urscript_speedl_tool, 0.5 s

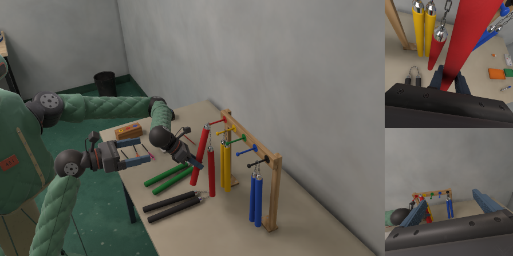R -197 685 905, 93 7 36, 37 -13 -92, 110. L -29 990 1190, 71 70 -3, 17 -20 -97, 27. Camera 1288, -3 56 83, 100 6 0

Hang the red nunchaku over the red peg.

speedl(in_tool([0.001, -0.001, 0.000, 0.00, 0.00, 0.00]), a=5) # right
rq_move(0) # right
speedl(in_tool([0.004, -0.155, -0.037, 0.23, -0.13, 0.18]), a=5) # left
rq_move(221) # left
